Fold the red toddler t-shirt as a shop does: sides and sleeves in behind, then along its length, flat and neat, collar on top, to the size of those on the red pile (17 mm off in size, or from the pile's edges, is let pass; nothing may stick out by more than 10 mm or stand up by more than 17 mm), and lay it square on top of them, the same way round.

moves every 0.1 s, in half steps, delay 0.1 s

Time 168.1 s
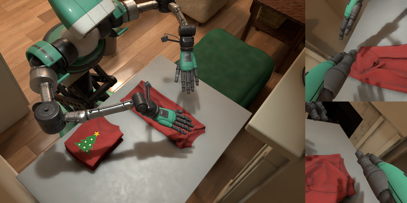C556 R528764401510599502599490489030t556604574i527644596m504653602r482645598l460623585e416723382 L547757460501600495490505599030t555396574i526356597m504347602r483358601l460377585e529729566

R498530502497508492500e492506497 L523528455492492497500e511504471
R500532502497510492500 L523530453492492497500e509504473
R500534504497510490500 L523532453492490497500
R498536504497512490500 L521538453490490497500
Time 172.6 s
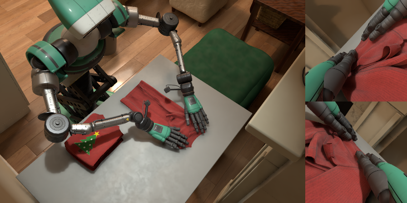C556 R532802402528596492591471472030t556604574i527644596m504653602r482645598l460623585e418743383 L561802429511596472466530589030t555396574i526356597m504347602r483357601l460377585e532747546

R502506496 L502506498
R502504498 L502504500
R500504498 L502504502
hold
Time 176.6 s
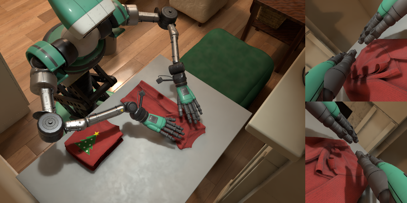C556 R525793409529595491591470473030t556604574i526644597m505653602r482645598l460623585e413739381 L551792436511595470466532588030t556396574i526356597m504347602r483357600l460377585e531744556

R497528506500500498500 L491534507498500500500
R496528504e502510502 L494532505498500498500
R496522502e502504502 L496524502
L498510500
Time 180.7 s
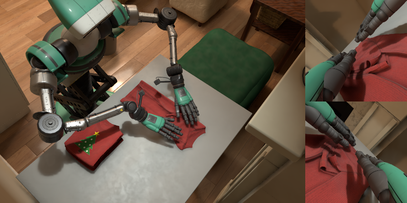C556 R523791409525596492592474470029t556604574i527642599m504653603r483641602l460623585e413738381 L548795437511595470468532589029t555396574i527357597m504347602r482355597l460377585e530746557

R481456492501504506500i500502497m500500499 L467478512498508500500
R475458491503504508500i500502497 L459486512498508500500
R475458489503504508500 L459494510498508500500
R475460493503504508500 L459502510498508500500
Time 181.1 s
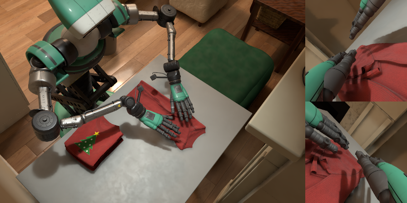C556 R518782407520598493592478467028t556604574i526641600m504653602r483642601l460623585e410733380 L540792439509594468473533590030t555396574i527356597m504347602r482355597l460377585e529745561

R477462494503504508500 L463506510498508500500
R478466498503504508500r500499500 L469510509498508500500
R478468500503506510500r500503496 L476512505498508500500
R478472500503506510500 L486516503
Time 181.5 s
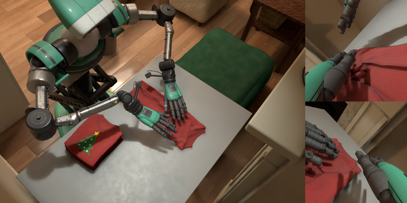C556 R513774407514599495592485463028t556604574i526641600m504653602r483641603l460623585e407729380 L534794441507594466479535591030t555396574i527356597m504347602r482355597l460377585e528746563

R478474500503506510500 L492522501
R478478502503506508500e494480501 L494526501e500506498
R482480504503504506500 L496524500
R488488503500502504500 L498516502
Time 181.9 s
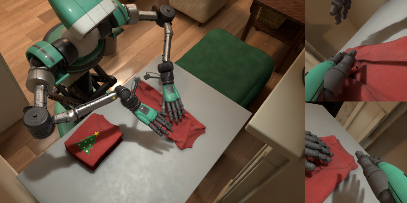C556 R509770407509599496591490460028t556604574i526641600m504653602r483642601l460623585e406725380 L533799441507594466479535591030t555396574i527356597m504347602r482355597l460377585e528747563

R496496500
hold
hold
L500500500
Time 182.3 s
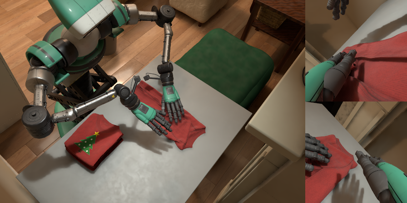C556 R509770407508600496591491459028t556604574i526641600m504653602r483642601l460623585e406725380 L533799441507594466479535591030t555396574i527356597m504347602r482355597l460377585e528748563

L500504500
L500508500
L500510500
L500510500
L500508500
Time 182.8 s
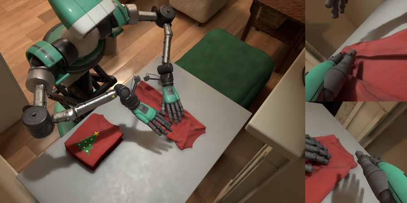C556 R509770407508600496591491459028t556604574i526641600m504653602r483642601l460623585e406725380 L533801441507594466479535591030t555396574i527356597m504347602r482355597l460377585e528749563

L500508500
L498508500
L498510500
L500510500
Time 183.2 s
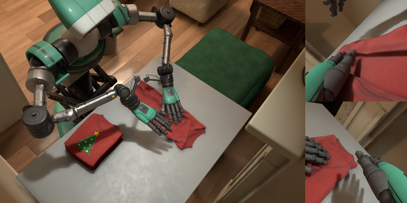C556 R509770407508600496591491459028t556604574i526641600m504653602r483642601l460623585e406725380 L533803441507594466479535591030t555396574i527356597m504347602r482355597l460377585e528750563

L500510500
L500510502
L500510502
L500510502r500500501
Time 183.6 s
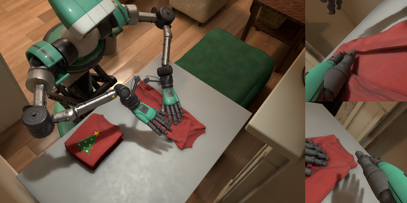C556 R509770407508600496591491459028t556604574i526641600m504653602r483642601l460623585e406725380 L533805441507594466479535591030t555396574i527356596m504346601r482355597l460377585e527751563

L500508500502500500500i500501501m500501502
L500508500
L500508500i500502502m500503504r500502502
hold
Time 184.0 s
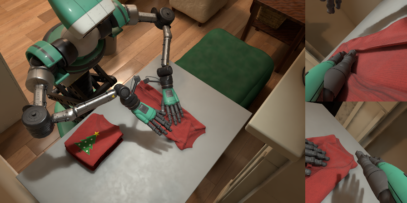C556 R509770407508600496591491459028t556604574i526641600m504653602r483642601l460623585e406725380 L533805441508593465479536591031t555396574i527355595m504345600r482354596l460377585e527751563

Li500502503m500504504r500502502
Li500502503m500504504r500502503
Li500503503r500503503
Li500503503m500504505
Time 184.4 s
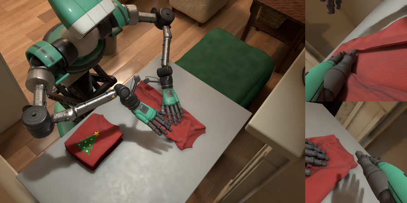C556 R509770407508600496591491459028t556604574i526641600m504653602r483642601l460623585e406725380 L533805441508593464479536591031t555396574i527356596m504345600r482354597l460377585e527752563

hold
Lm500504505
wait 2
L498494502i500503503m500505505
L498478502
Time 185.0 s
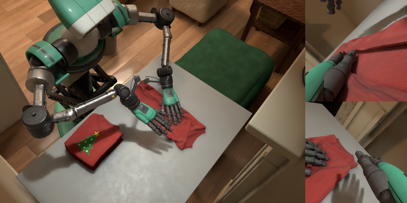C556 R509770407508600496591491459028t556604574i526641600m504653602r483642601l460623585e406725380 L533805441508593465479536591030t555396574i527357597m504346602r482355597l460377585e527751563

L500466500
L498462500i500499500r500499500
L496462504502504500500i500498498m500498498r500499499
L495464511502508500500m500496496r500499499
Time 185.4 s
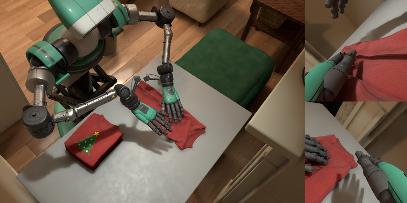C556 R509770407508600496591491459028t556604574i526641600m504653602r483642601l460623585e406725380 L533799441507594466479535591027t555396574i527358598m504351606r482356598l460377585e528747564

L491464525502510500500i500499499
L486466540502512502500
L481474548502514502500
L481484550502516502500
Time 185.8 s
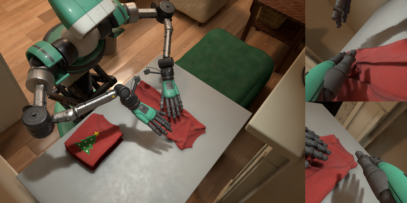C556 R509770407508600496591491459028t556604574i526641600m504653602r483642601l460623585e406725380 L530792447505594467486533593030t555396574i527356597m504347602r482355598l460377585e526741571

L481494548502518500500
L480498542502518500500
L482500538500516500500
L484502536500514502500
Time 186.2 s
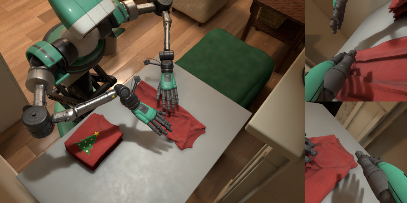C556 R509770407508600496591491459028t556604574i526641600m504653602r483642601l460623585e406725380 L526791456501594467497533594030t555396574i527356597m504347602r482355598l460377585e523738579

L484506534500514502500
L485506530500514500500
L490504519
hold
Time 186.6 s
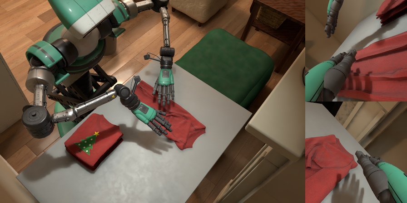C556 R509770407508600496591491459028t556604574i526641600m504653602r483642601l460623585e406725380 L523792463498594467506533594030t555396574i527356597m504347602r482355598l460377585e519737583

hold
hold
R493504513500498498500 L504500500500496500500
R489508525500498496500 L506500499500492500500
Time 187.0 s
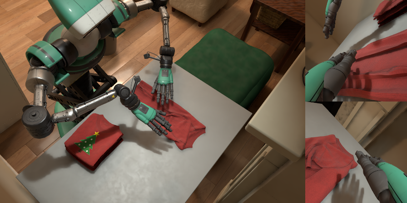C556 R508770408509600496591490460028t556604574i526641600m504653602r483642601l460623585e406725380 L523792463498594467505533594030t555396574i527356597m504347602r482355598l460377585e519737583

R486514534499496494500 L508500497500490500500
R486516534497496494500 L508498497500490500500
R486518534497496494500 L508500497502490500500
R486520536497496494500 L508500499502488500500
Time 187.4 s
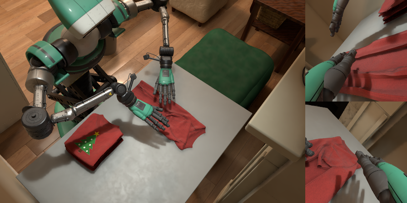C556 R506773415513599495592486462028t556604574i526641600m504653602r483642601l460623585e405727379 L525792463500595467499533595030t555396574i527356597m504347602r482355598l460377585e519737583

R486524538497496492500 L506500497500486500500
R486528538497494492500 L506500497500486500500
R486530536499494492500 L506502497500486500500
R485532532499494492500e498514500 L506502497500486500500
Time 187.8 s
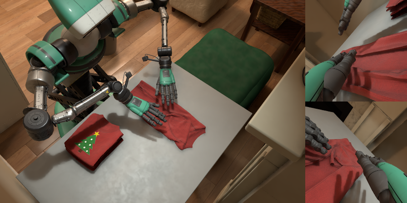C556 R503780423520598494592479466028t556604574i526641600m504653602r483642601l460623585e405731379 L527792462503595468488532594030t555396574i527356597m504347602r482355598l460377585e520738583

R487534530497496490500 L504500498500484500500
R489536527497494490500 L504500498500484500500
R491536525497494492500 L502502498500486500500
R492534519497496492500 L500502498500486498500
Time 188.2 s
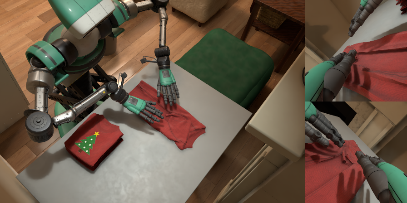C556 R501787428526596492592473470028t556604574i526641600m504653602r483642601l460623585e405735379 L527792461507595469478532592030t555396574i527356597m504347602r482355598l460377585e520739583

R494534515497496494500 L500504498500486498500
R495534513497498494500 L498506496500488500500
R497534510 L493514493500490500500e509504487
R499534508500500496500 L493522491500490500500
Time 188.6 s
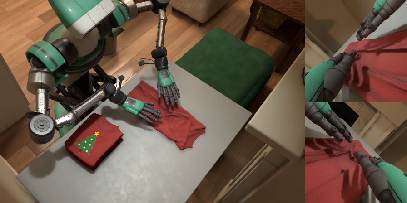C556 R500794431529595491591469472028t556604574i526641600m504653602r483642601l460623585e405740380 L527795460510595469471532590030t555396574i527356597m504347602r482355598l460377585e521740581

R498532504500500496500e504514502 L491526489500490500500
R498528504 L491528489500492500500
R498518504500500498500 L493516493
L498506498500498500500
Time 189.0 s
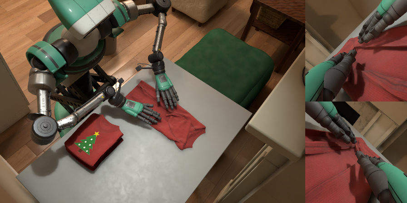C556 R500799431531595491590468472028t556604574i526641600m504653602r483642601l460623585e406743380 L525799459511595470466532589030t555396574i527356597m504347602r482355598l460377585e522743578

hold
L498500500
R500500500
R500504500 L500504500
R500508500 L500508500
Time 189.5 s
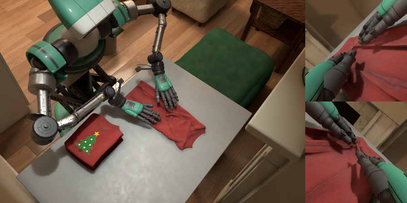C556 R500799431531595491590467472028t556604574i526641600m504653602r483642601l460623585e406743380 L525799459511595470466532588030t555396574i527356597m504347602r482355598l460377585e522743578

R500510500 L500510500
R500510500 L500510500
R500508500 L498510500
R500508500 L498510500
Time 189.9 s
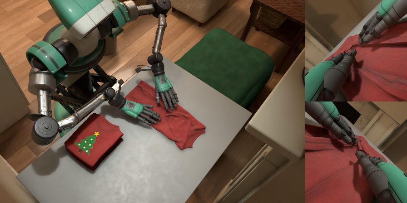C556 R500801431531595491590467472028t556604574i526641600m504653602r483642601l460623585e406745381 L525802459511595470466532588030t555396574i527356597m504347602r482355598l460377585e522744577

R500508500 L500510500
R500510500 L500510500
R500510500 L500510502
R498510500r500499500 L500508502
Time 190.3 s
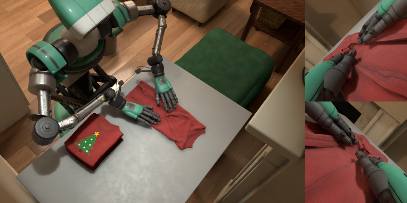C556 R500803431531594491590467472028t556604574i526641600m504653602r483642601l460623585e406746381 L525803459511595470466532588030t555396574i527356597m504347602r482355598l460377585e522745577

R498510500r499500500 L500508500
R500510500i500503496r499500499 L500510500i500501500
Ri500503495r499500498 L500510500
R498508500i501503495m500500501r499501497 L500510500502500500500
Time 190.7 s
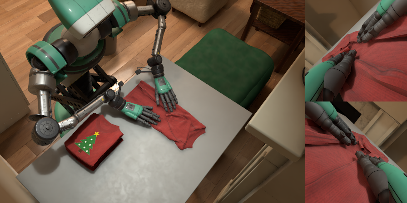C556 R500804432533594490590466472029t556604574i526642598m504654601r483643600l460623585e406746381 L525805459511594469466533588030t555396574i527356596m504345600r482355597l460377585e522746577

Rr499501497 Lm500502502
Ri501503495r499501496 Lm501503503
Ri501503495r499502495 Li500501502
Ri501503493m500498502r499503493 Lm501503504r501502502
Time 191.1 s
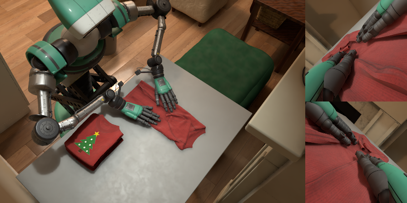C556 R500804432532594490590466472031t556604574i526644596m504655600r482645596l460623585e406747381 L525805459512594469466533588031t555396574i527356595m504345600r482354596l460377585e522746577

Ri501504492 L500506502m501504505
Ri501502496m500497503r500501499 Li500502502
Ri500499503m500496504r501498505 Li500502502r500502502
Ri500498504m500496505r501497506 L500506500m500505505r500502503
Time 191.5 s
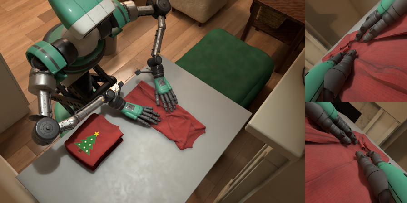C556 R500805432532594490590467472033t556604574i528648590m504655599r481648592l460623585e406747381 L525805459512594469466534588031t555396574i527356596m504345600r483354596l460377585e522746577

R502496500i499496506 L500500500i500502503m500505506r500503503
R502484500m500495506 L500490500
R500474500r500499502 L500478502
R500464498 L500466502i500501501
